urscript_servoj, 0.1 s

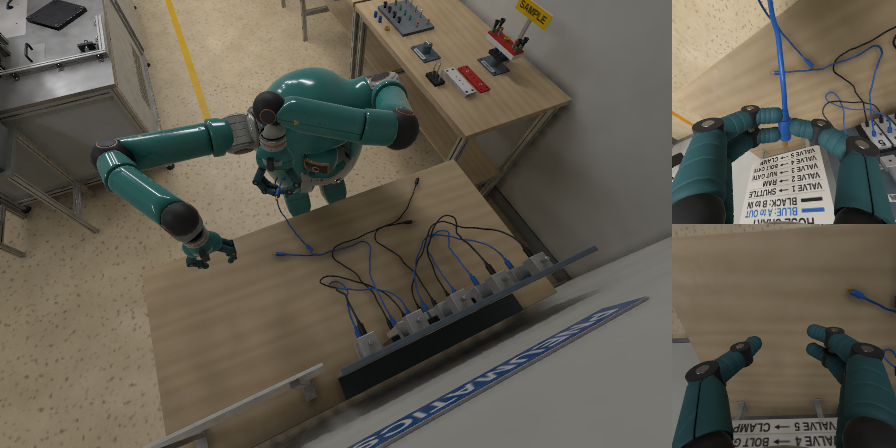R joints -15 104 46 116 108 -95 -58, 345 -421 176, 1 0 -100, 0 100 0, 50, tips 0 -34 146, 12 33 147, -12 33 147. L joints 135 11 -57 91 99 -98 -9, 276 -201 291, 22 -15 -96, 53 85 -1, 6, tips 0 13 129, 12 -9 131, -12 -10 131. Torso joints 444. Base. Camera 750 -252 974, -42 20 -88, 40 92 2
servoj([-0.2704, 1.8174, 0.8053, 2.0226, 1.8806, -1.6586, -1.0152]) # right
rq_move(154) # right
set_thumb([0.000, -0.034, 0.146]) # right
set_index([0.012, 0.033, 0.147]) # right
set_middle([-0.012, 0.033, 0.147]) # right
servoj([2.3511, 0.1923, -0.9916, 1.5891, 1.7193, -1.7175, -0.1536]) # left
rq_move(243) # left
set_thumb([0.000, 0.013, 0.129]) # left
set_index([0.012, -0.009, 0.131]) # left
set_middle([-0.012, -0.010, 0.131]) # left
set_torso([0.444])
set_base([0.000, 0.000, 0.0000])

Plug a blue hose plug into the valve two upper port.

rq_move(153) # right
servoj([2.3294, 0.2693, -0.9226, 1.6989, 1.6472, -1.6647, -0.3742]) # left
rq_move(255) # left
set_thumb([0.000, 0.000, 0.121]) # left
set_index([0.012, 0.002, 0.124]) # left
set_middle([-0.012, 0.003, 0.124]) # left
set_base([0.000, 0.000, 0.0001])
